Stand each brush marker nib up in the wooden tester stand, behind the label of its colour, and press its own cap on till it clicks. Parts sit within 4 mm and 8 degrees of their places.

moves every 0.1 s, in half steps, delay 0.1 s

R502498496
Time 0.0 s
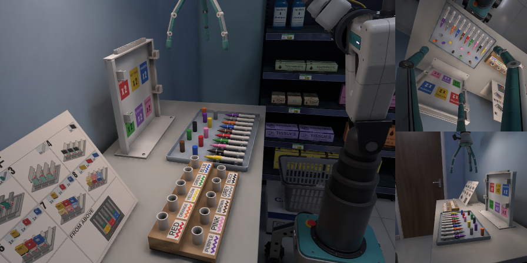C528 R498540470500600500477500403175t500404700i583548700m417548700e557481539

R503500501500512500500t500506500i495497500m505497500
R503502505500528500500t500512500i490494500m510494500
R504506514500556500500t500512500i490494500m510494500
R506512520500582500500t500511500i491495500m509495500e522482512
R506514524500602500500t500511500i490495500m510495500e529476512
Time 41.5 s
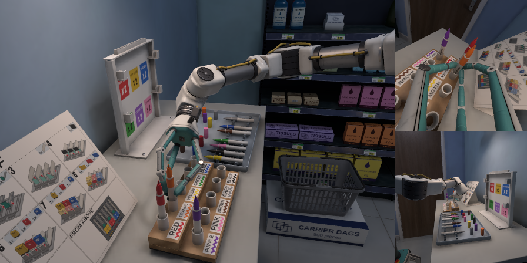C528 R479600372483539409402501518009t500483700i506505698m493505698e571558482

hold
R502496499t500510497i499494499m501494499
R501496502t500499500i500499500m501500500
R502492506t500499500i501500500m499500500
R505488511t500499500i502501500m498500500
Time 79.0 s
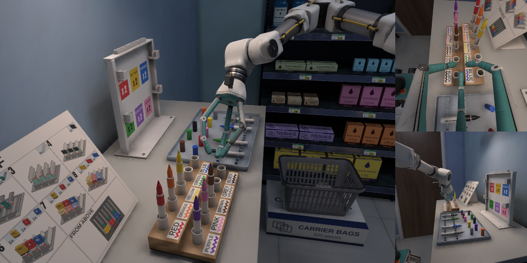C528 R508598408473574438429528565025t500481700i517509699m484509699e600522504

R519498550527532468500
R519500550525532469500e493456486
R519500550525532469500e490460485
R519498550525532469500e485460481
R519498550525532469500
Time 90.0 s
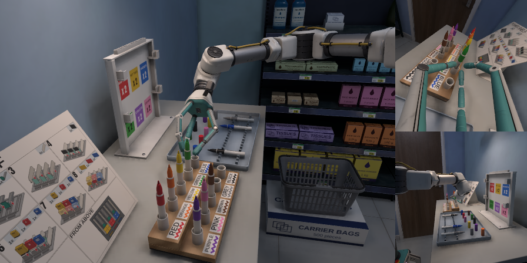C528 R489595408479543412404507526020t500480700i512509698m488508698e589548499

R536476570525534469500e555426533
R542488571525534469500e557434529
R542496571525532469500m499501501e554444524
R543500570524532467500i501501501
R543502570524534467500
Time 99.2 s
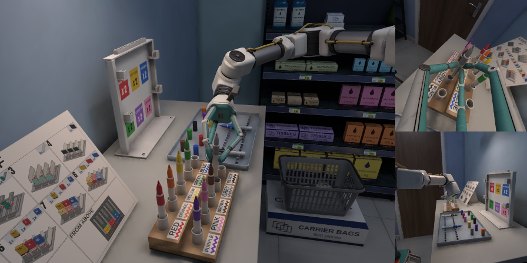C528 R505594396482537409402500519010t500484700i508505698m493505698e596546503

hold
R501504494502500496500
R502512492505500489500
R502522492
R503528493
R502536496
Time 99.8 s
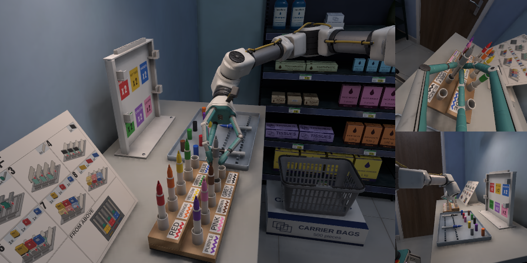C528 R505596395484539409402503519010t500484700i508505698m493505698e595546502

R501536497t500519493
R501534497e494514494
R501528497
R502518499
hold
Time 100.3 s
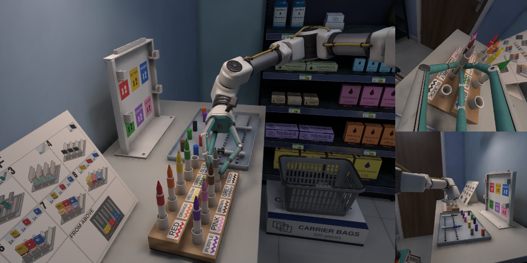C528 R505604395484539410402504519010t500484699i508505698m493505698e594548501

hold
R502500496
hold
hold
R502496499t500510497i498494499m502494499
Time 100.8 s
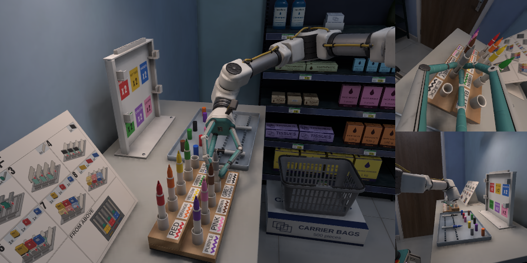C528 R505605395484540410402504519010t500484699i508505698m493505698e594549501

R502494503t500499500i499500500m500499500
R503490508i501500500m499500500
R505484516502500499500t500499500i502501500m498501500
R508474526506506494500t500499500i503501500m498501500
R511464538510512489500t500498500i503501500m497501500
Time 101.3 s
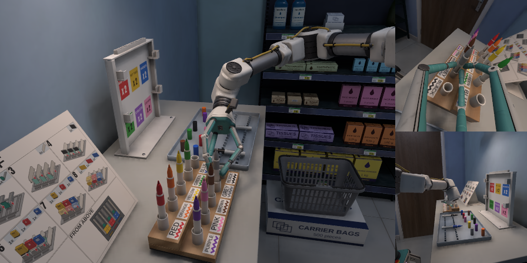C528 R505604396484540410402504519014t500481700i509507698m492506698e595548502

R515460548516520480500i504502500m495502500
R516460554520526475500t500501500i504502501m494503501
R518466557522530471500i504502501
R520472559524534470500m497501501e545428518
R522482560525534469500
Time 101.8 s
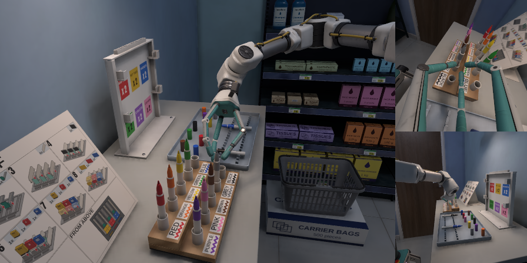C528 R507598406478551417407514533023t500481700i515509699m485509699e602538506

R522490560525534469500i501500500
R523494561525532469500
R523498561525532469500
R523498561525532469500
R522498560525534469500e520462501
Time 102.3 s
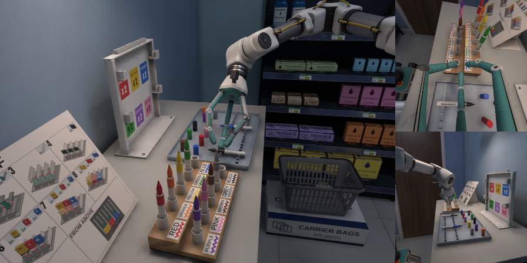C528 R511597420474569433421525556024t500481700i516510699m484509700e610526509

R522498560525534469500
R522498560525534469500
R522500562525532469500
R521500561525532469500
R521498561525532469500
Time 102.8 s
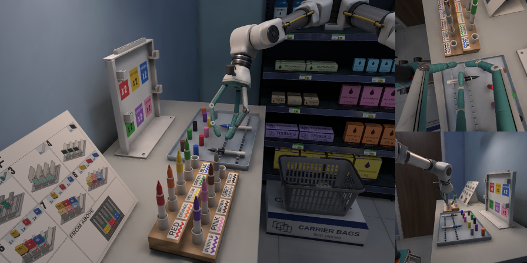C528 R515599434477584452443528577024t500481700i516510699m484509700e613519509

R520498559526532471500e489472490
R521500561525534469500e485468488
R518500560525534469500
R519500562525532469500
R518502560525532469500
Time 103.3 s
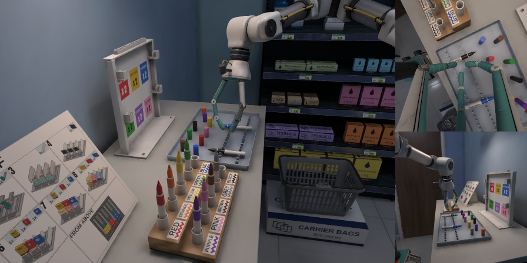C528 R520600448487595471468524592024t500481700i516510699m484509700e611513507

R518502560525532469500
R518500560526532471500
R518500560526532471500
R519502562525532469500e460498483
R517504563525532469500e460502483
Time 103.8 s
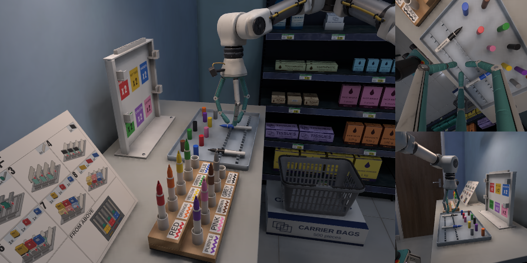C528 R524601462503599489493511599024t500481700i516510699m484509700e606509503

R517504563525532469500
R516504561525532469500
R518504560525532469500
R516518554523528473500
R512534544519524478500e457524485
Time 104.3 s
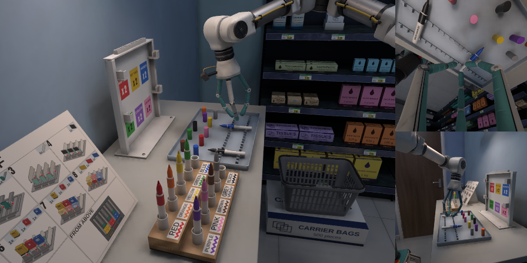C528 R529602476524597502516494598024t500481700i516510699m484509700e597508499

R509542528513516487500e470540498
R504540514507508493500
R503528505
hold
hold
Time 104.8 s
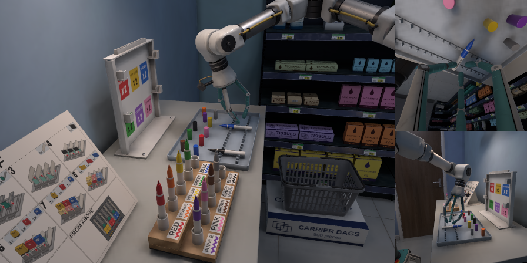C528 R531609483534594507526483595024t500481700i516509699m484509700e592513498

hold
hold
R502510499
R502522499
R503534501
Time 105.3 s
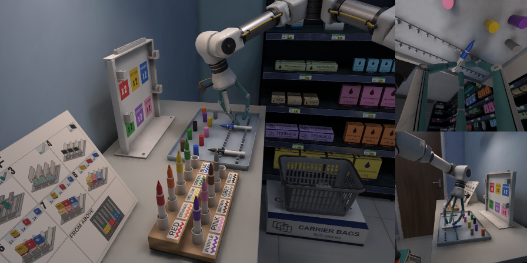C528 R531611483534594508526483595024t500481700i516509699m484509700e592514498

R502534499
R503524498
R501512497
hold
hold
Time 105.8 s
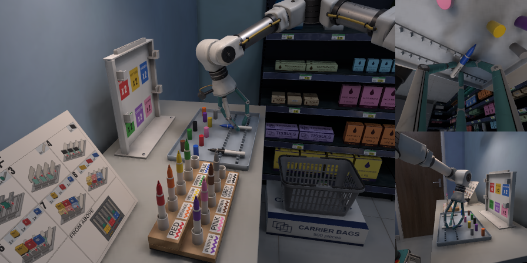C528 R531616483534594507526483595024t500481700i516509699m484509700e591516498

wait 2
Rt500506500i496498500m504497500
hold
Rt500501500i496498500m505497500
Rt500499499i496497500m501500500
Rt500508497i495496498m506496497
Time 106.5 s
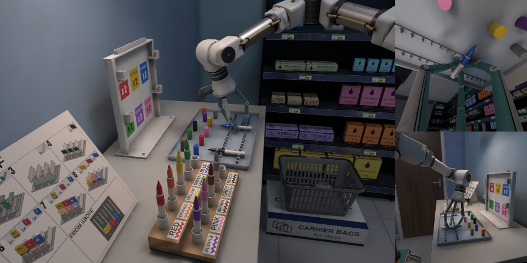C528 R531617483534594507526483595019t500484700i513509700m487508700e591516498

Rt500515496i490493496m512493495
Rt500519494i486491493m516489492
Rt500517495i487489494m514489494
R503488498m510488495
R503470498t500515495i494488496m506488497
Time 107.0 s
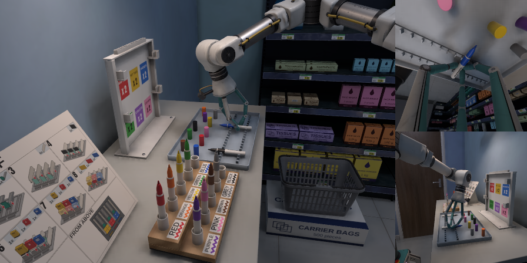C528 R531617483534594507526483595009t500486699i506508697m494507697e591516498

R501450494499498506500m506487497
R498434487497494514500
R492430474494488523500i495488496m505487496
R488434460492482532500e558476522
R482446447489478538500
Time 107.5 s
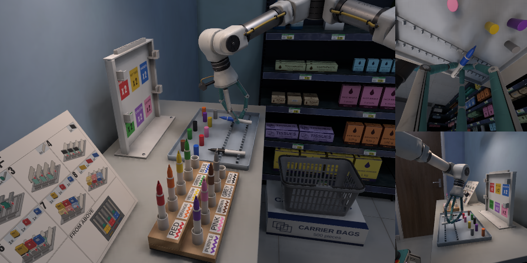C528 R530608481528596507524486596009t500485700i506507697m494506698e596513500

R475458437490478543500t500517494i496488496m504487496
R473468434488478544500
R471474430488476544500i497488497m503487497
R473478429488476544500
R473478429488476544500i498488497m502486497
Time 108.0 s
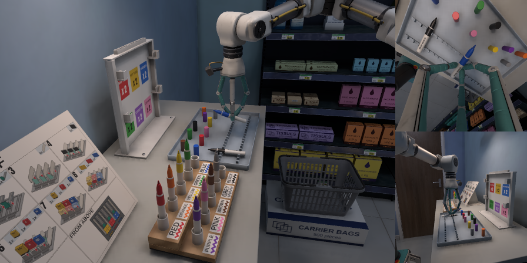C528 R523600470500600502511498599009t500484700i507506697m494506698e607512505

R473480429488476544500
R471478430486476545500e546528520
R469480432486476545500e543528518
R471480433487476547500e540528514
R469482432489476545500e537532516
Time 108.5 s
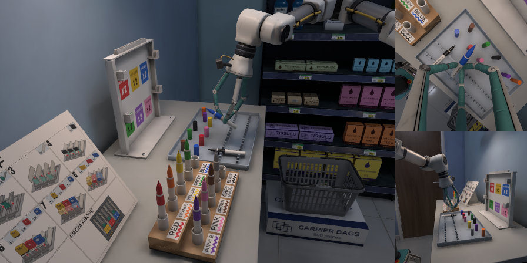C528 R515596455470595492494507600009t500484700i507506697m494505698e615517509

R471484430489476545500
R469482432486476545500
R469482432486476545500
R468482433486476545500
R469484432489476545500i498488497m502487497
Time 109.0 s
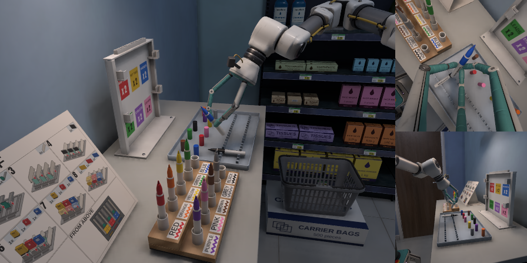C528 R507592441445580477475510596009t500484700i507506697m494505698e621523511

R468484433489476545500
R468486433487476547500
R467486431486474545500
R467486431486474545500
R468492433490476543500
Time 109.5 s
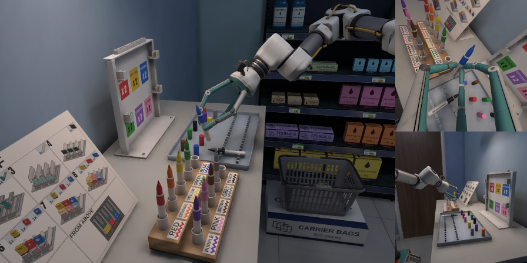C528 R499588427428558461457507590009t500484700i507506697m494505698e621533512

R470502436491480537500
R476512449493484529500
R487520466
R495520484e503552493
R500512493
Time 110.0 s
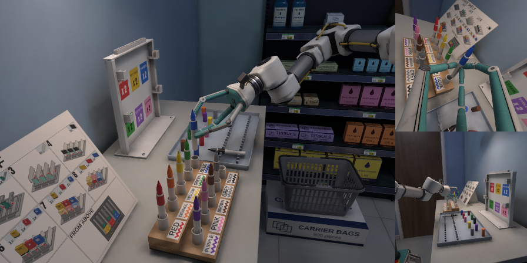C528 R493588415423538448444501583009t500484700i507506697m494505698e617548510

hold
hold
Rt500519493m501488497
hold
hold
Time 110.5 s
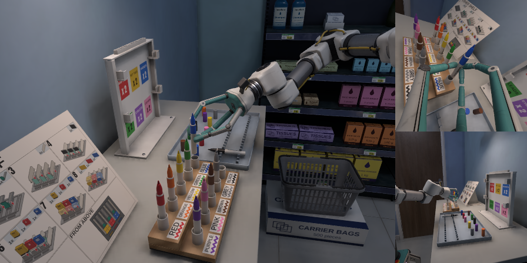C528 R492589414423537447444500583010t500484700i507506697m494505698e617552510

R501504494499500498500
R501512494496500498500
R501522494
R502530496496500498500e506532494
R502534496e507538493
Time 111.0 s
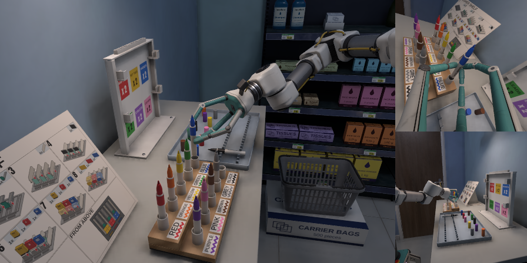C528 R492591414424537447444502583010t500484699i507506697m494506697e617553509

R502536496e512544492
R501532497e512542492
R501528497
R501518497
hold
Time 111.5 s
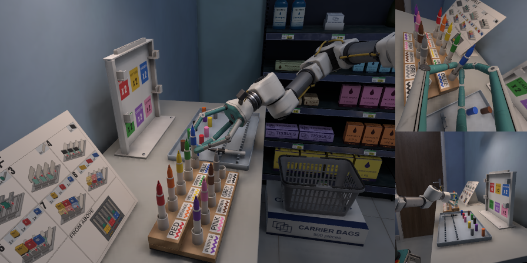C528 R492598414424537446443503582010t500484699i507506697m494506697e618561508

hold
hold
R504496499t500515495i497493498m502493498
R506494501t500505499i499497500m500497500
R511490505t500499500i501500500m499500500
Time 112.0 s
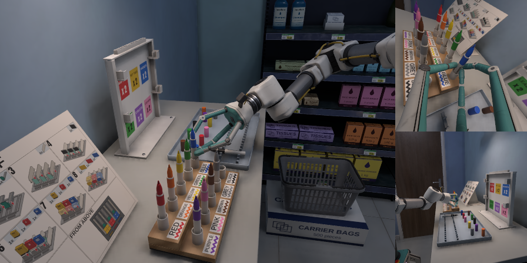C528 R492600414424537447444503582010t500484699i507506697m494506697e618562508

R513486506502502499500t500498500i502500500m499500500
R518480510504504492500t500498500i502500500m498501500
R522472512506510484500t500498500i503501500m497501500
R525468512509514473500i503501500m497502500
R527470511509520463500t500500499i505502501m494502501
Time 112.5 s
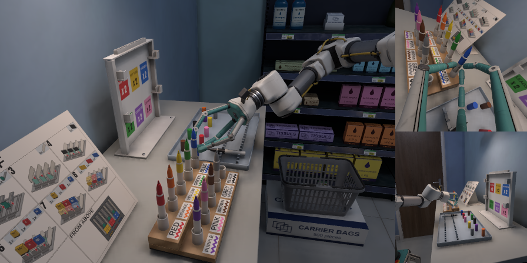C528 R495597416424540449445504584015t500481700i509507698m491507698e620558509

R527472511512522456500i505502501m494502501
R529474512514522455500t500501500i504501501
R530478514514522455500i503501501m497501501
R529482515514522455500
R528488517514522455500
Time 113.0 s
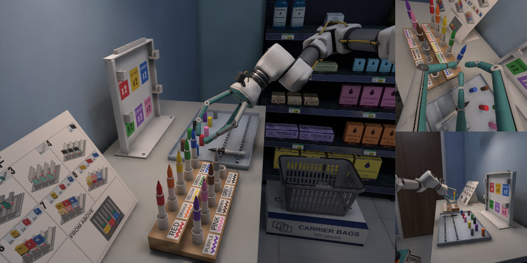C528 R500593420432563463460511591024t500481700i515509699m485509699e615544510

R526492518515522454500
R525498520515522454500e449448484
R522502519514524455500e446450480
R520506520513524453500
R518508520513524453500
